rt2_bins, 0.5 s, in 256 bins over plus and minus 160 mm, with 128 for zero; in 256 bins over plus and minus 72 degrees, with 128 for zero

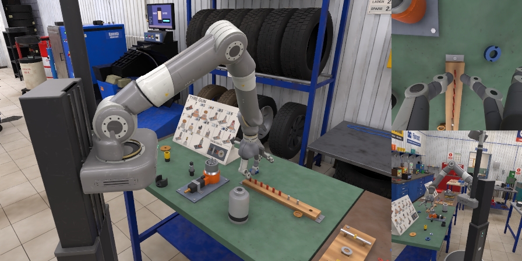R 557 263 65, 8 7 -99, 77 63 10, 14, tips 0 -20 176, 30 122 159, 0 18 178, -30 124 157. Base. Camera 229 -784 752, 8 91 -40, 100 -9 -2

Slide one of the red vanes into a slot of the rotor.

0 128 128 116 128 128 128 231 128 128 128 128 128 128 128 128 128 128 128 128 128 128 128
